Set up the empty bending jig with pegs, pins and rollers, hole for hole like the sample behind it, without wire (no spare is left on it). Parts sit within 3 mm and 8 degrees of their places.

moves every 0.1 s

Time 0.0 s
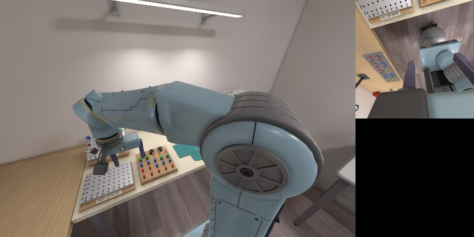C530 R453577318500600500591500542072e525518279

hold
R499508507
R497521519500500500460
R496532529500500500460
R496538533500500500460
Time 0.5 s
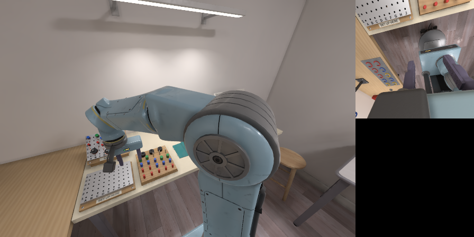C530 R452588327500600500591500543047e520518283

R496541536500500500471
R495540536
R495540536
R495541537
R495541537
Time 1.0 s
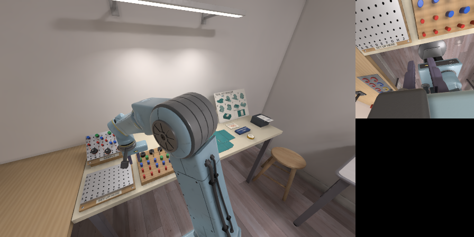C530 R449611347500600499590500543024e506523297

R495540537
R495537539
R495532541
R496531535
R497533523
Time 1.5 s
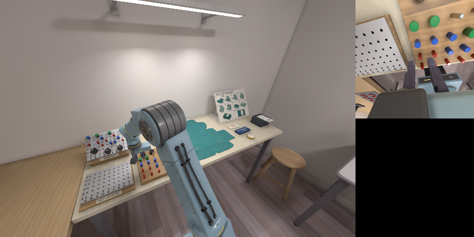C530 R446630367500600499591500543024e493534315

R498528511
R498517504
R500509500
R500505500
R500503500
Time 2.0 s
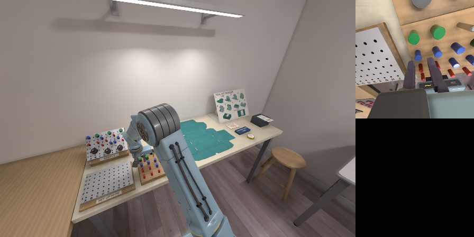C530 R446638369500600500590500543024e490538320

hold
hold
R500501500
R499509500
R499517500
R499517500
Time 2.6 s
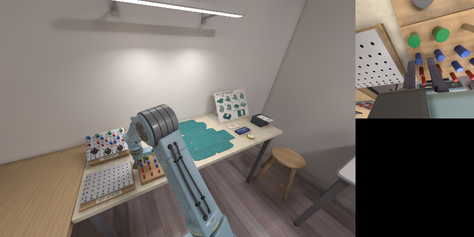C530 R446641369500600500591500542024e488540321

R500511500500500500476
R501505500
R501502501
hold
R500499500
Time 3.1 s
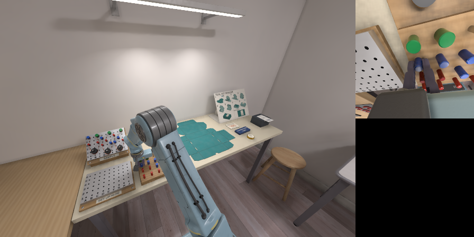C530 R446645369500600500591500542015e487541322

R500492500
R499484500
R489476497
R477474494
R464482491
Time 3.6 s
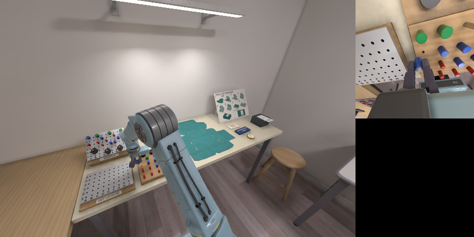C530 R441636368500600500591500542014e488539319

R455490490
R451497488
R451499488
R452501488
R452501488
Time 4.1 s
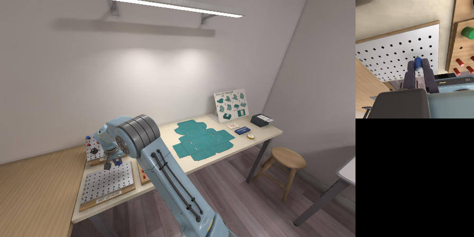C530 R418633362500600500591500542014e474547317

R451500488
R450500487
R450501487
R453502488
R459505490
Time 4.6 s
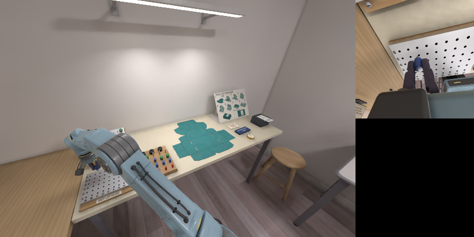C530 R388633354500600500591500542014e457563315

R466509492
R481510496
R494509499
R500505500
R500504500
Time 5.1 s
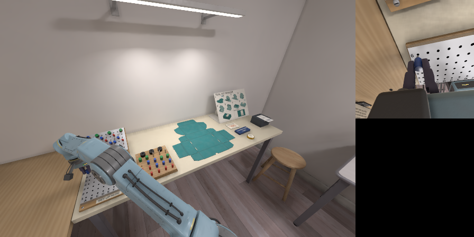C530 R379638352500600500591500542014e451574315

R500502500
R500502500
hold
hold
hold
R501502498
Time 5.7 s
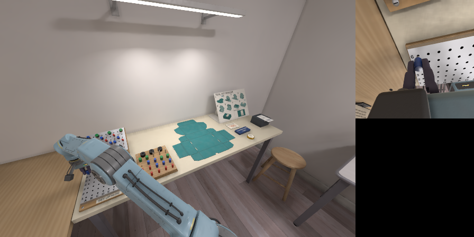C530 R379639352500600500591500542014e451574315

R502504497
R501504498501500500500
R500503500
R500504500
R501507500
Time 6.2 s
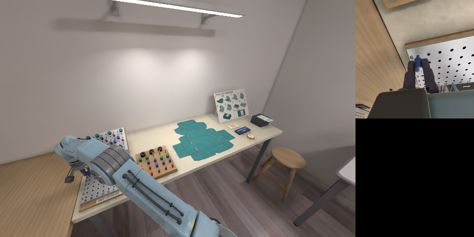C530 R379641351500600500591500542014e451573315

R500509500
R500510500
hold
R500502500
hold
hold
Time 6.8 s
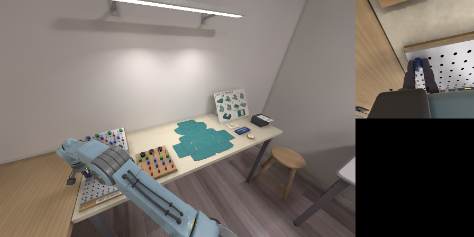C530 R379644351500600500591500542014e450574315

R500501500500500500510
R500501500500500500505
R500501500
hold
R500499500
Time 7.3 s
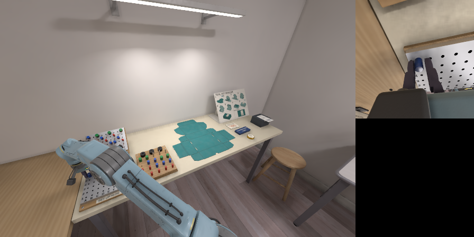C530 R379644351500600500591500542019e450574315

R499496500
R499488500
R499477500
R511474504
R530482513
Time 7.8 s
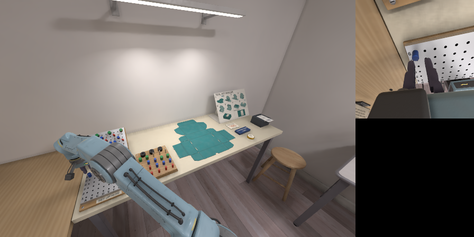C530 R383635352500600501591500542019e452570315

R545490520499500500509
R549496521
R549499521
R550499521
R551500522
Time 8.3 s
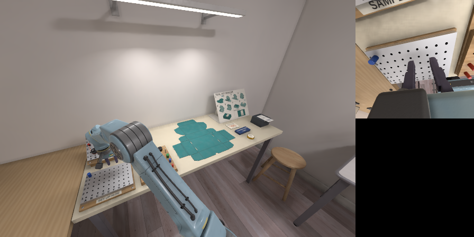C530 R409634364500600500591501542028e469553319

R549500521
R549500522
R549500522
R546503520
R540507517
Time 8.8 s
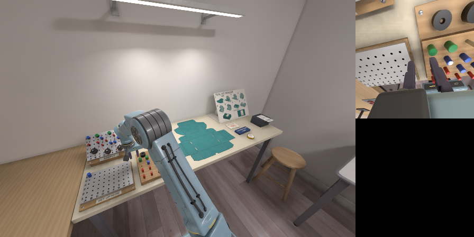C530 R433634375500600500591500542028e483544323

R526509511
R512510505
R502509501
R499506500
hold
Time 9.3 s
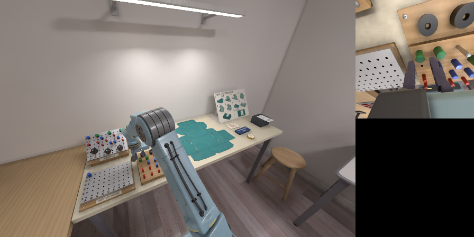C530 R440639378500600500591500543028e486544326

hold
R500500500
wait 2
R501507500
R501514500
R501515500
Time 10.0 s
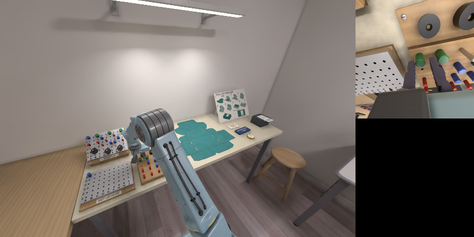C530 R441643378500600500591500542028e485545327

R501510500500500500472
R501505501
R501502501
hold
R500499500
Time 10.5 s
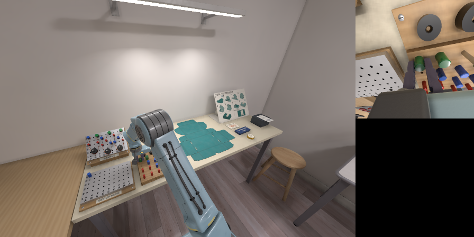C530 R441645378500600500591500542019e485546328

R500492500
R498484499
R489478496
R478477491
R467482485
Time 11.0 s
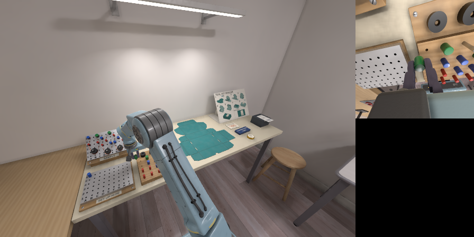C530 R434635375500600500591500542018e484544324

R460491483
R455498481
R455500481
R455500481
R455501481
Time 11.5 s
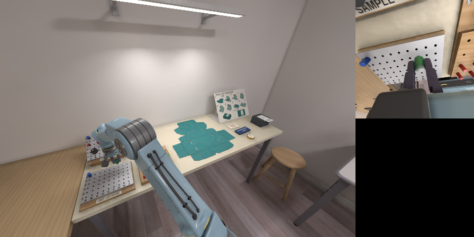C530 R413634366500600500591500543018e472550320

R456501481
R457502482
R462505484
R470509487
R484509493
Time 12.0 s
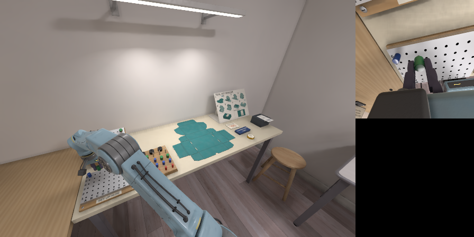C530 R390637356500600500591500542018e459562317

R495508498
R500506501
R500505501
hold
R501501500
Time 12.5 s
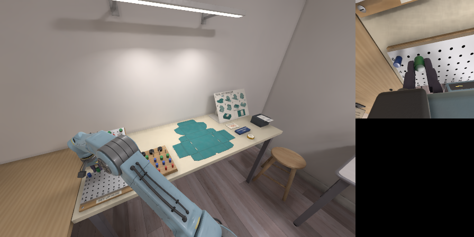C530 R390639356500600500591500542018e458564317

hold
R500500500
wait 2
R499502500
R499503500
R500505500
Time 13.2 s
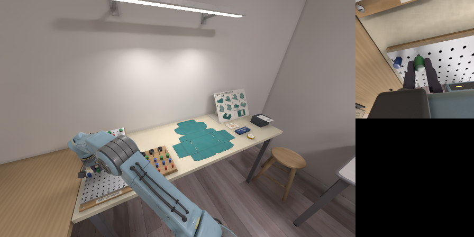C530 R390640356500600500591500542018e457565317

R500506500
R500509500
R500510500
R500507500
hold
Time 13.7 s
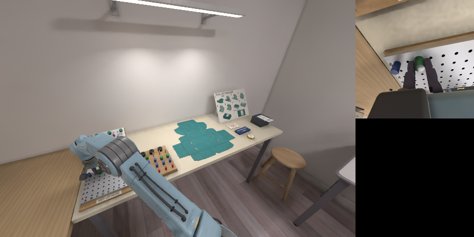C530 R390644356500600500591500542018e457566317

hold
R500501500501500500510
R500501500501500500505
hold
hold
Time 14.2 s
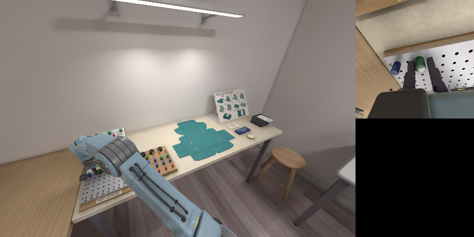C530 R390644356500600501591500542023e457566317

hold
hold
R500498500
R499496499
R499488499
R499477500
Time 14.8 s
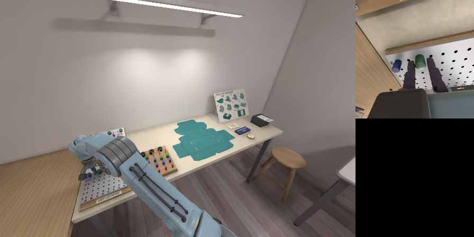C530 R389642355500600500591500542023e457565317

R510475505
R530482513
R545490520499500500505
R548496520
R549500521
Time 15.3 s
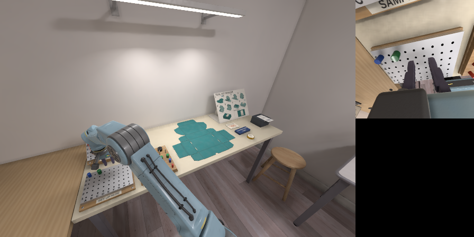C530 R406633363500600500591500542029e468553319

R549500521
R548500521
R549500521
R549500521
R548500520
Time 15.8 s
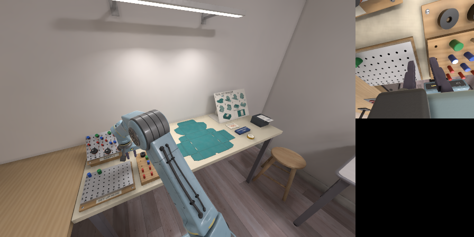C530 R430633374500600500591500542028e483544323

R545503519
R538507516
R527510512
R512510506
R501508501
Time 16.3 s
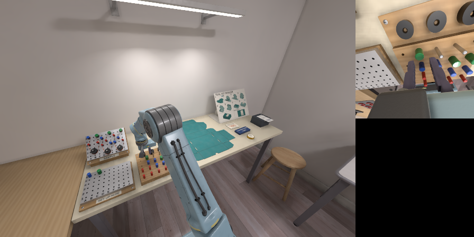C530 R450637382500600500591500543028e491542327

R500505499
R500502500
hold
hold
hold
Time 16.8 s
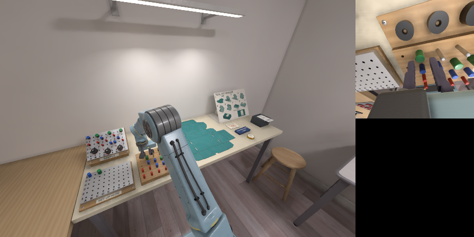C530 R450639382500600500591500542028e491542328

R500508500
R500515500
R500515500
R501511500500500500472
R501506500
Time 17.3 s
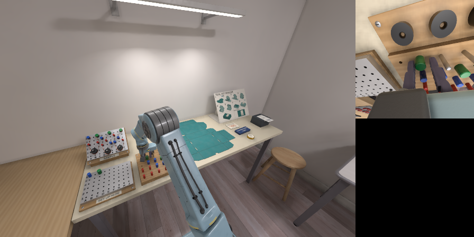C530 R450644382500600500591500542028e490545330

R501502501
hold
R501498500
R500491500
R498484499
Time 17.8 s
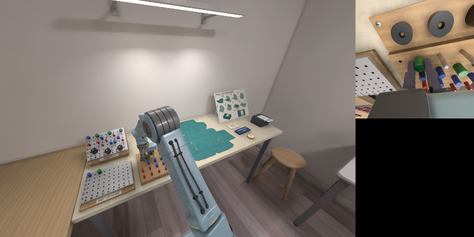C530 R450642383500600500591500542018e490544329

R488478495
R476476490
R464483485
R455491481
R452498480
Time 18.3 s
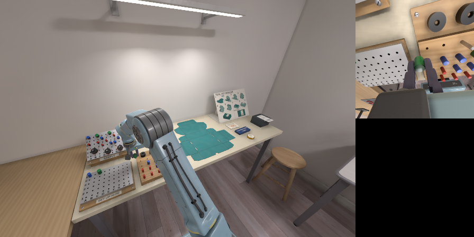C530 R433634375500600500591500543018e485544324

R453500480
R452501480
R454502481
R460505483
R467509486
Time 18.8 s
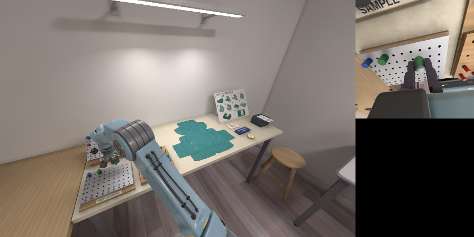C530 R409635365500600500591500542018e471552320

R482510493
R495509498
R500506500
R500504500
hold
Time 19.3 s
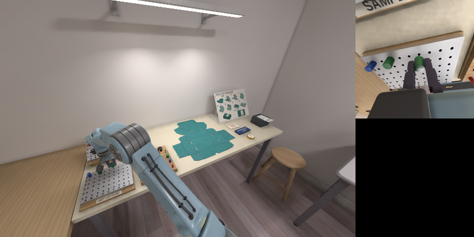C530 R406639363500600500591500542018e467555320

hold
hold
R501503501
R501505501
R500507500
R500507499
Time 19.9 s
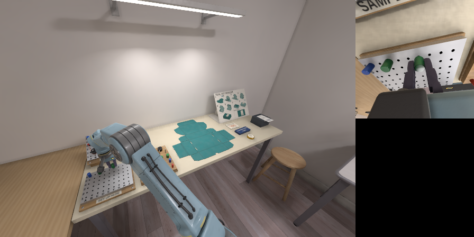C530 R406641363500600500591500542018e467556321

R500509500
R500509501
R500506500
hold
hold
R500501500500500500510
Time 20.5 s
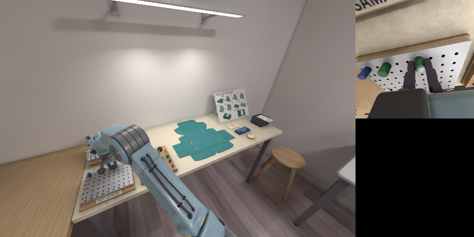C530 R406644364500600500591500542018e466557321

R500501500500500500505
hold
hold
R500499500
R499496500
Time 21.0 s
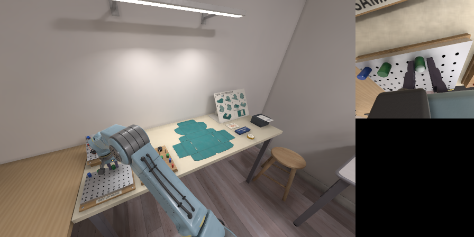C530 R406644363500600500591500542023e466557321

R499488500
R499477499
R510474502
R528482507
R541491512500500500505
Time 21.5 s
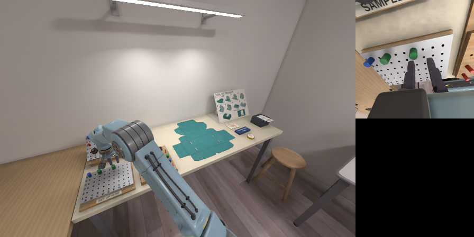C530 R411634365500600500591500542023e471551320

R546496512
R547499512
R546499512
R547500512
R547500512
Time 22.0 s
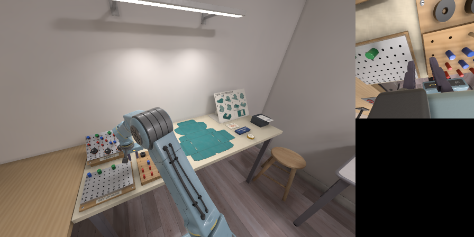C530 R437633372499600500591500543028e486541321

R547500513
R547500512
R546500512
R546501512
R542503511
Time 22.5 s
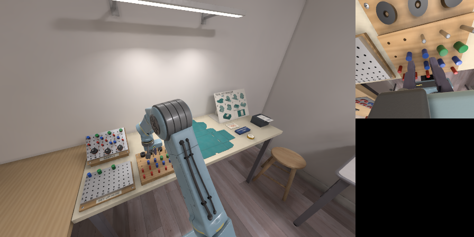C530 R463634379500600500590500543028e499535323

R535507509
R524509507
R510510503
R501508500
R499505500
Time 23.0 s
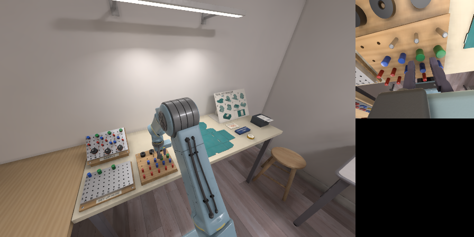C530 R473638382500600500590500543028e503535325

R500502500
R500501500
hold
hold
R501508501
R502515501
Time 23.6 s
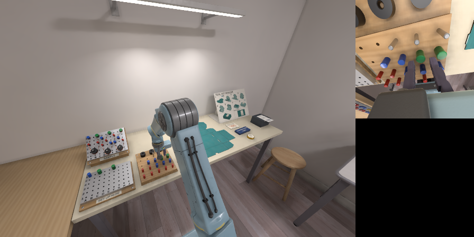C530 R473640382500600500590500543028e503536327

R501515501
R501510500500500500472
R501506500
hold
hold
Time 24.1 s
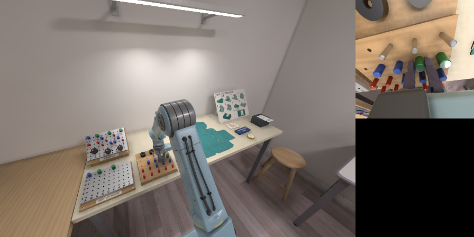C530 R474645382500600500590500543019e502538329

R500498501
R500491500
R499483500
R492474498
R483470497
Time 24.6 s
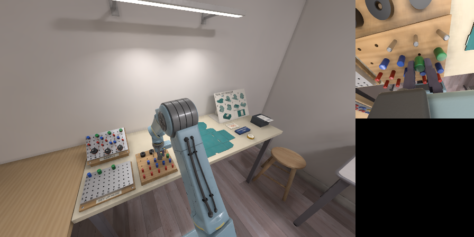C530 R473640382500600500591500543018e503536326

R469474494
R458484492
R452493490
R452498490
R451501490
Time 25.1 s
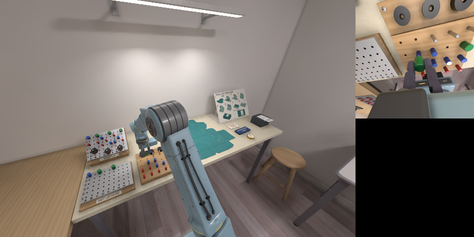C530 R451630377500600500590500543018e494537322

R451501490
R452503490
R454506491
R462514493
R474519495
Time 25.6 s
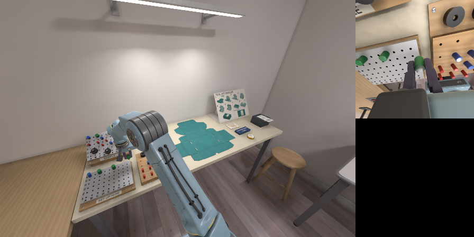C530 R426633372500600500590500543018e480546322

R487518498
R496512499
R501507500
R500503500
R500501500
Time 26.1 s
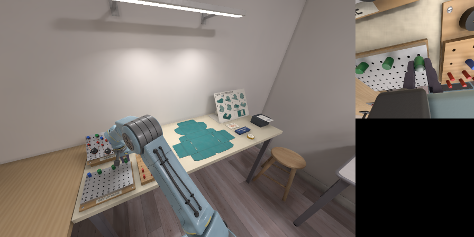C530 R422639371500600500590500543018e476549324

hold
hold
R501502500
R501504500
R500506500
R499507500
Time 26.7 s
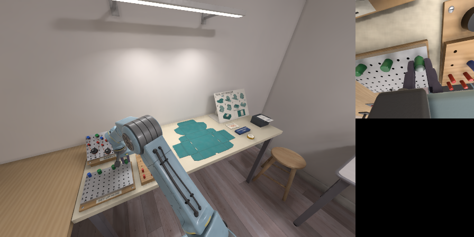C530 R422641371500600500591500543018e476550324

R500509500
R500510500
R500506500
R500502500
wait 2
R500501500500500500510
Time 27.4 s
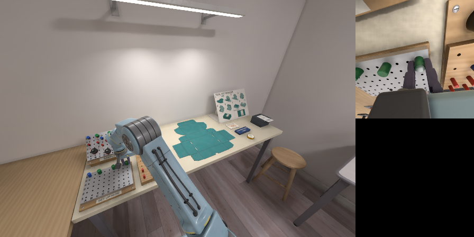C530 R422644371500600500590500543018e475551325

R500501500500500500505
hold
hold
R500499500
R499496500
R499487500
